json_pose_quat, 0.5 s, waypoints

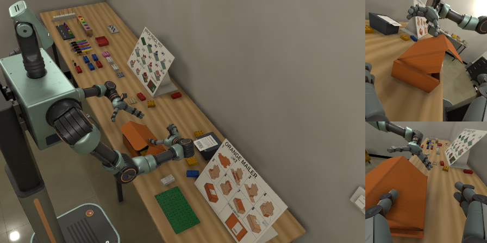R 539 -82 924, 4 91 -40, 99 2 14, 115, tips 0 -67 145, 12 65 146, -12 65 146. L 475 134 881, 1 -96 -27, -91 -12 39, 126, tips 0 102 126, 12 -102 129, -12 -102 129. Base. Camera -148 -1055 2158, 47 55 -69, 80 -60 6
{"right": {"position": [0.539, -0.082, 0.924], "rotation": [0.348, -0.558, -0.625, -0.421], "gripper": 0.115, "thumb": [0.000, -0.067, 0.145], "index": [0.012, 0.065, 0.146], "middle": [-0.012, 0.065, 0.146]}, "left": {"position": [0.475, 0.134, 0.881], "rotation": [0.504, 0.671, -0.433, 0.330], "gripper": 0.126, "thumb": [0.000, 0.102, 0.126], "index": [0.012, -0.102, 0.129], "middle": [-0.012, -0.102, 0.129]}, "base": [0.000, 0.000, 0.000]}

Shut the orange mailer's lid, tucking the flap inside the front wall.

{"right": {"rotation": [0.348, -0.557, -0.625, -0.422], "gripper": 0.116}, "left": {"position": [0.484, 0.124, 0.878], "rotation": [0.539, 0.665, -0.442, 0.270]}}
